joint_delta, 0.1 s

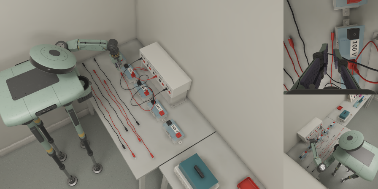R joints -92 107 72 125 -111 -88 -121, 580 149 120, 12 -2 -99, 99 -11 12, 13. Torso joints 589. Base. Camera 52 -1091 1669, 29 49 -82, 86 -51 0

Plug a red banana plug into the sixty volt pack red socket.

R503494515507515507493500 B500500500
